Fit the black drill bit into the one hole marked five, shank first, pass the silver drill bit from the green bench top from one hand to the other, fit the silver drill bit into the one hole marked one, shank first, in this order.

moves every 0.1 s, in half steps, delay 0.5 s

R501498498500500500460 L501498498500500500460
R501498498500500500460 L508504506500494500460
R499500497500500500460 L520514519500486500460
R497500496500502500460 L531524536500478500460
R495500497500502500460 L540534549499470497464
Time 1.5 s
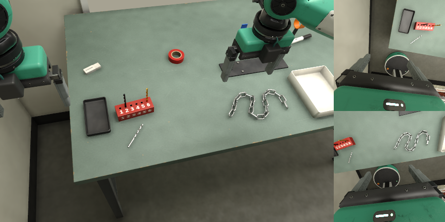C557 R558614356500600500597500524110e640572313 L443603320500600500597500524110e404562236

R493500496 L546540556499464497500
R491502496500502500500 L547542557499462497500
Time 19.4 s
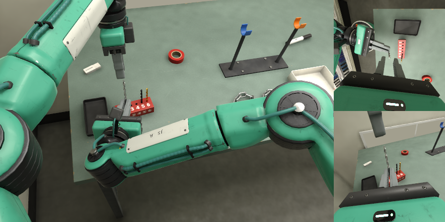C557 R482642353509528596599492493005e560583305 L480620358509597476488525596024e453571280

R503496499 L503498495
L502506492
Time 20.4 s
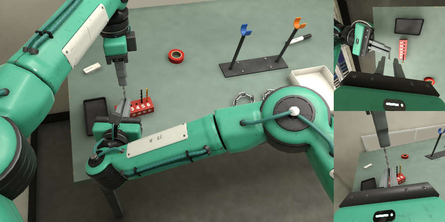C557 R482642353508522597599491493005e560586305 L481625356509597476488525596024e450573279

hold
hold
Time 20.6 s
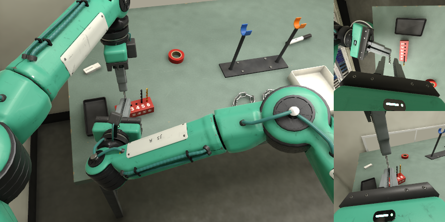C557 R482642353509522597599491493005e560586305 L481629355509597476488525596024e447576279

L503498499
hold
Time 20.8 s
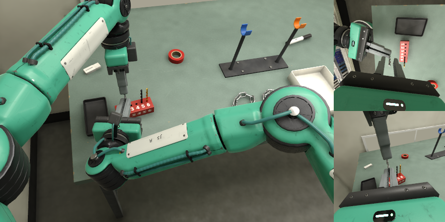C557 R482642353509522597599491493005e560586305 L481631355509597476488525596024e447576279

hold
L502498496500500500476
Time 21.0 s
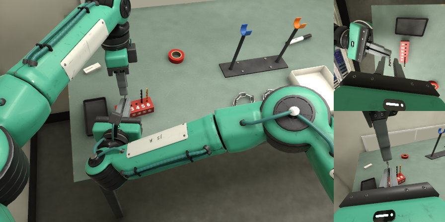C557 R482642353509522597599491493005e560586305 L481631354509597476488525596024e447577278

hold
hold
hold
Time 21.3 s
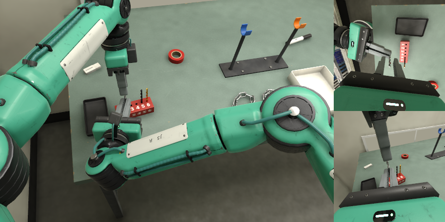C557 R482642353509522597599491493005e560586305 L481631354509597476488525596024e447577279

hold
hold
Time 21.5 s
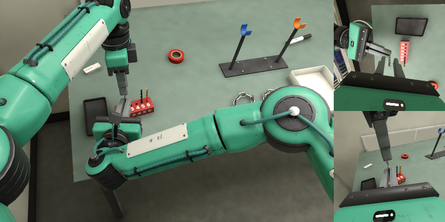C557 R482642353509522597599491493005e560586305 L481631355509597476488525596024e447577279

R503498499500500500521
hold
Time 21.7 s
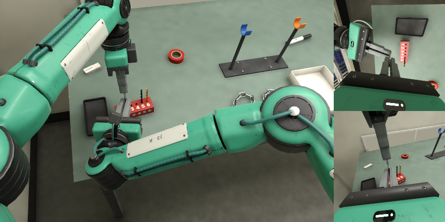C557 R482642353509523597599491493005e560586305 L481631354509597476488525596005e447577278

hold
L504498497
R506496487
R512490468
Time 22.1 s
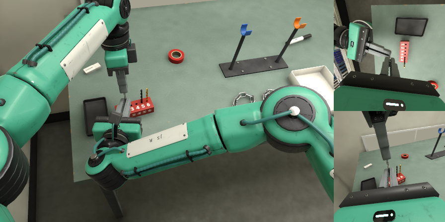C557 R482642353509523597599491493005e560586305 L481631354509597476488525596005e447577278

R529484454 L499502502504500500500
R555482449498500499500e536476518 L494510513512500504500
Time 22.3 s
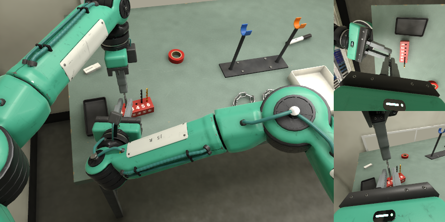C557 R482642353509523597599491493025e560586305 L481631354509597476488525596005e447577278

R567484455e546472521 L487526527520500505500
R568486467498502499500 L482542536527502509500e494512499
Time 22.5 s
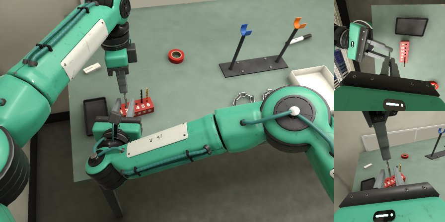C557 R482642353509523597599491493026e560586305 L481631354509597476488525596005e447577278

R555490479 L479554537528504507500e490516497
R539492488 L481554529521502506500
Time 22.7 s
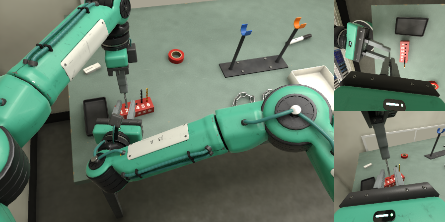C557 R484641349508523597599491494026e562584306 L481631355509597476488525596005e446577278

R524498492 L490550515514500503500
R513496497 L496538507508500502500
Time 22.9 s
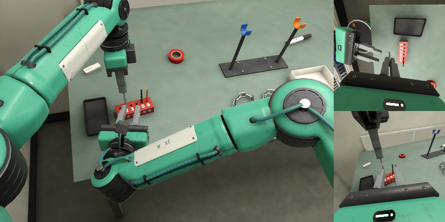C557 R490639344508523597599490494026e567581308 L479633357508598481488519597005e445578278

R505496498 L500522500
hold
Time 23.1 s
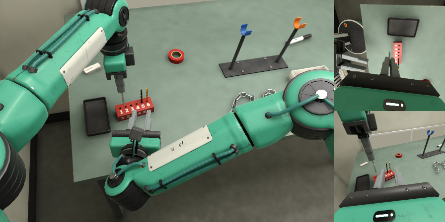C557 R497638341508524597599490494026e571578310 L477639361504600491488509599005e444579277

hold
hold
